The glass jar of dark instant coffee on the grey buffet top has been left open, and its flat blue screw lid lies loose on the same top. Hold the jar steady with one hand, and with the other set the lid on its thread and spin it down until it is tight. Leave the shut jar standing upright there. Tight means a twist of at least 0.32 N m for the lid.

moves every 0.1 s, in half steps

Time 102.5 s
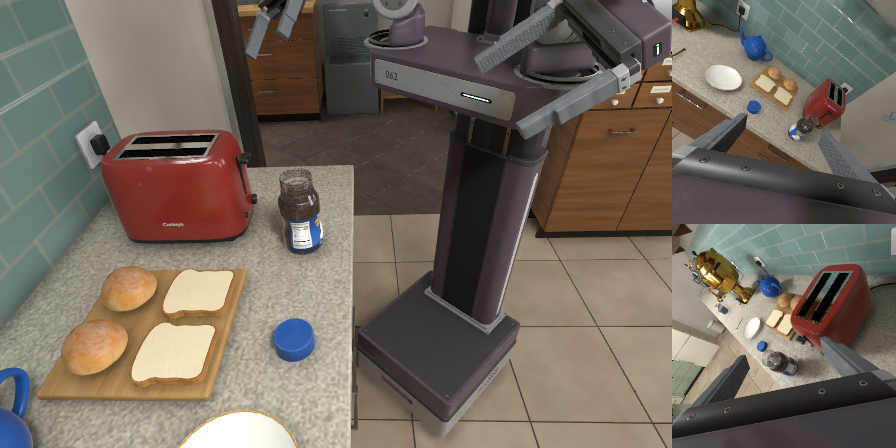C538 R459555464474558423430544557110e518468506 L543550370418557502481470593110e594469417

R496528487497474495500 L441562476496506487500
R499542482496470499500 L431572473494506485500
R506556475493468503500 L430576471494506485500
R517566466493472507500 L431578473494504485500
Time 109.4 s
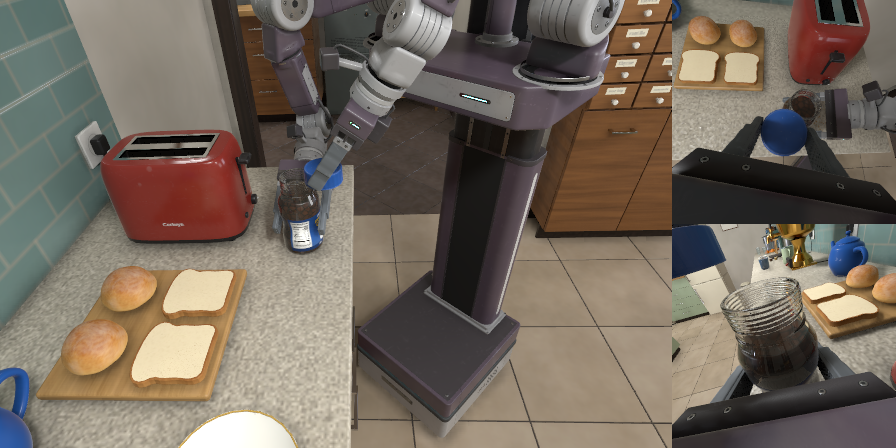C538 R473624404490541409401500511077e472534459 L487591399448585513525500597064e555482411

L490498515502500502500
L477500529503500505500
L463504539507500509500
L455506541508500511500
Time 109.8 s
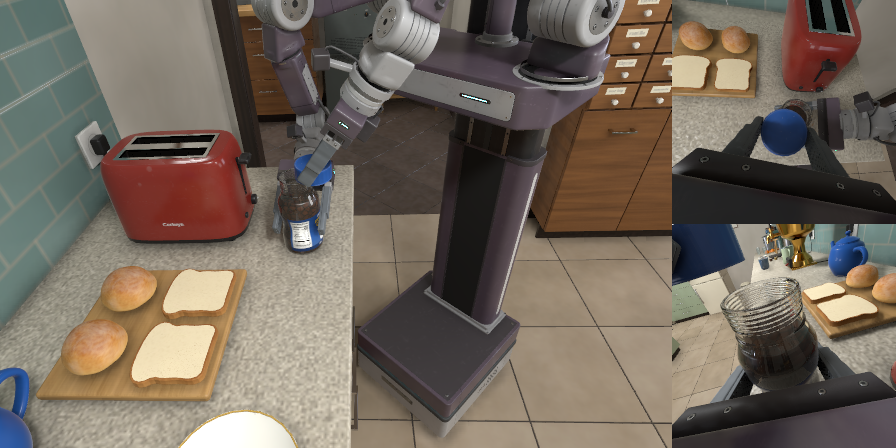C538 R473624404490541409401500511077e472534459 L481591405445582516525498597064e552483413

L458510536508500511500
L467514527507500509500
L478512521505500507500
L488510514
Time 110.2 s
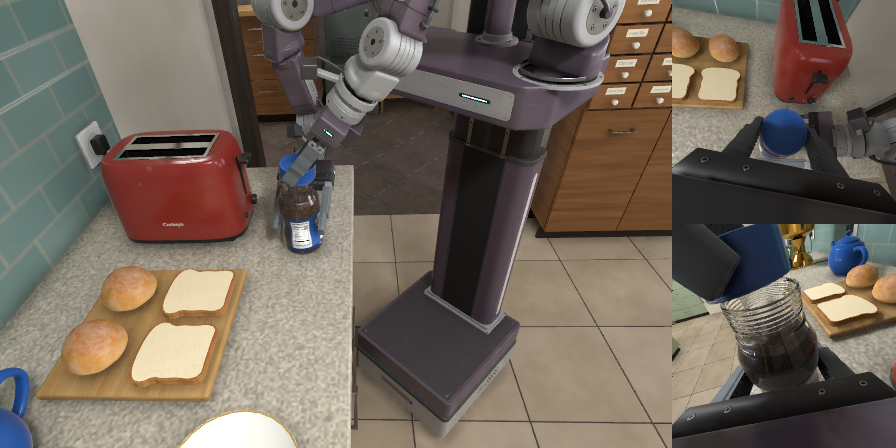C538 R473624404490541409401500511077e472534459 L474594411441578520525495597064e547488413

L492506511
L493502509
L495502507496500497500
L499504504495502495500
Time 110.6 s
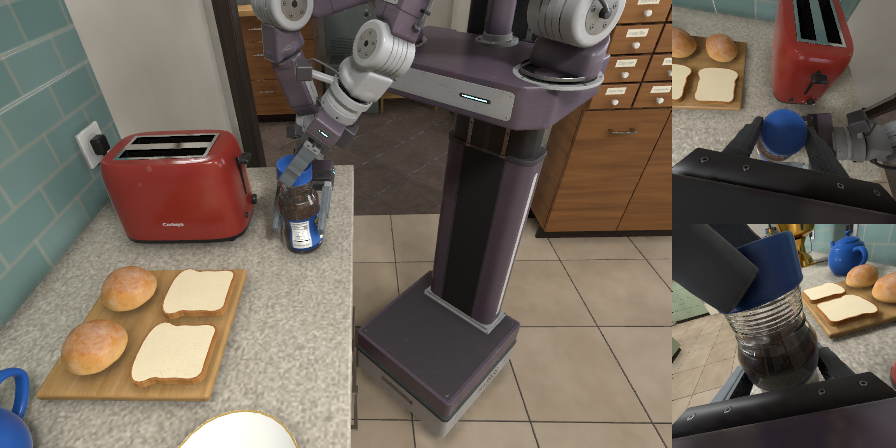C538 R473624404490541409401501511077e472534459 L473596412442579518525496597064e545489414

L501506504493502491500
L502508500491500491500
L500508500493500493500
L500508500495500495500
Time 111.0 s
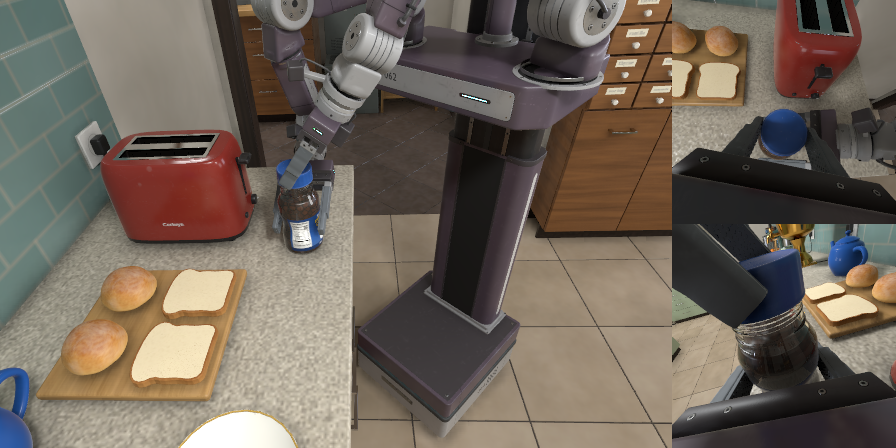C538 R473624404490541409401500511077e472534459 L473598412447584514526499597064e544489416

hold
hold
L502498500500500500500
hold
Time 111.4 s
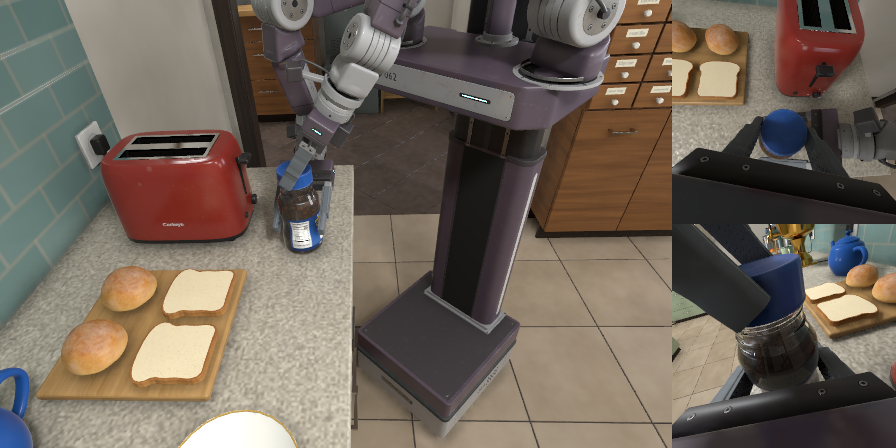C538 R473624404490541409401500511077e472534459 L473598412448584514525500597064e544489417

hold
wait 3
L504498503
hold
hold
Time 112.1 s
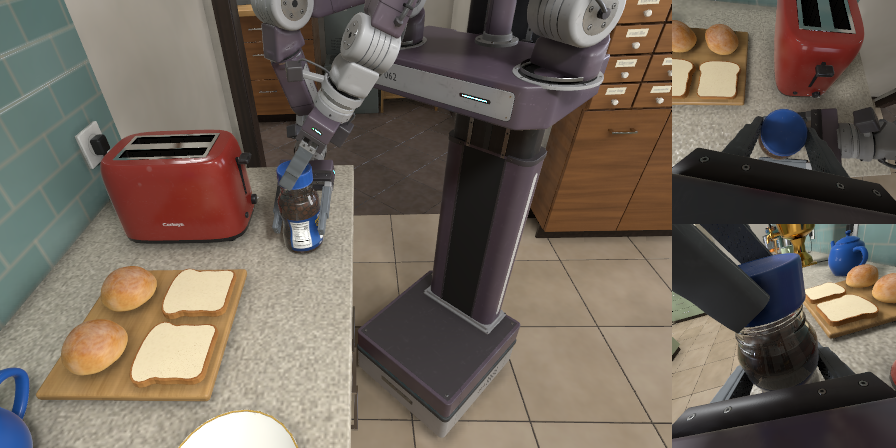C538 R473624404490541409401500511077e472534459 L473598412448584514525500597064e544489417

hold
L502506500
L502512500
L502512500
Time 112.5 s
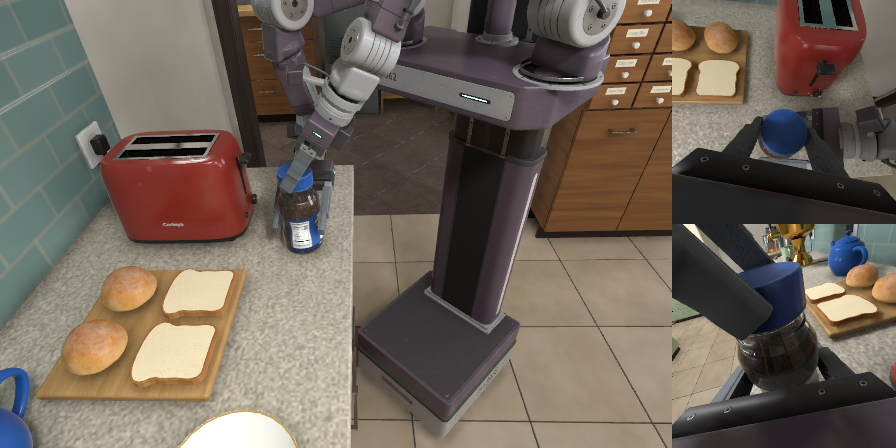C538 R473624404490541409401500511077e472534459 L473600412448584514525500597064e543490416

L502510502500500500514
hold
hold
hold
